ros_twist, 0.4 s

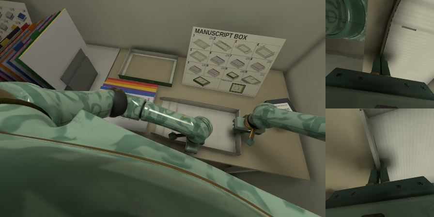R 423 -228 820, 1 0 -100, -20 98 0, 6. L 271 -30 827, 0 -3 -100, 98 20 -1, 1. Base. Camera 89 25 1477, 41 18 -89, 41 -91 0

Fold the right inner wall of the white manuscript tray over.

right_twist: {linear: {x: 0.000, y: 0.000, z: 0.000}, angular: {x: 0.00, y: 0.00, z: 0.00}}
right_gripper: {position: 0.000}
left_twist: {linear: {x: 0.001, y: 0.002, z: 0.007}, angular: {x: 0.00, y: 0.00, z: 0.00}}
left_gripper: {position: 0.025}
cmd_vel: {linear: {x: 0.000, y: 0.000}, angular: {z: 0.000}}
